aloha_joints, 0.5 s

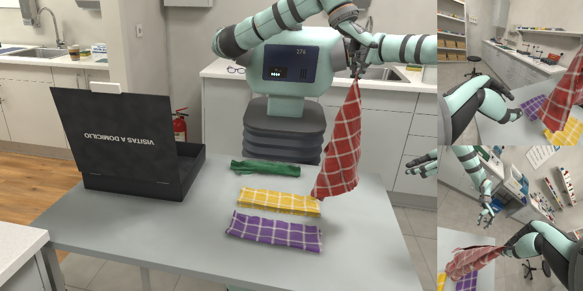R joints 102 12 -43 67 98 -105 52, 495 150 422, 7 -5 -100, 63 77 0, 0, tips 12 35 105, 14 47 106, 6 37 54. L joints 88 73 -116 71 2 62 119, 542 303 215, -23 -81 -54, -96 28 0, 12, tips 13 -22 104, 13 -56 105, 6 -37 62. Torso joints 312. Base. Camera 1309 -8 598, -89 -18 -43, -20 98 1
[1.528, 1.281, -2.025, 1.233, 0.034, 1.074, 2.078, 0.15, 0.013, -0.022, 0.104, 0.013, -0.056, 0.105, 0.006, -0.037, 0.062, 1.785, 0.202, -0.742, 1.161, 1.719, -1.825, 0.907, 0.00, 0.012, 0.035, 0.105, 0.014, 0.047, 0.106, 0.006, 0.037, 0.054, 0.312, 0.000, 0.000, 0.000]

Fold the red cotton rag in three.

[1.514, 1.286, -2.018, 1.243, 0.056, 1.060, 2.078, 0.15, 0.013, -0.022, 0.104, 0.013, -0.056, 0.105, 0.006, -0.037, 0.062, 1.788, 0.204, -0.740, 1.159, 1.723, -1.825, 0.923, 0.00, 0.013, 0.045, 0.102, 0.015, 0.035, 0.102, 0.006, 0.037, 0.054, 0.312, 0.000, 0.000, 0.000]
